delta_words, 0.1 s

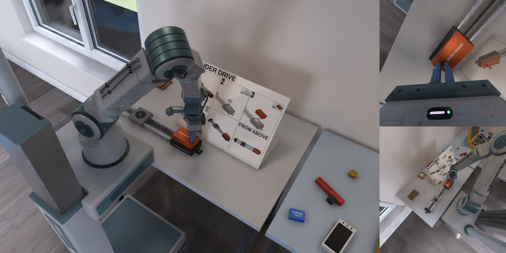R 16 886 795, 0 100 1, -15 -1 99, 9. Base. Camera 960, 0 72 69, 100 0 0

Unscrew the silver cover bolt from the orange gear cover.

R up 1 tipaway 0 close 8 B500500500
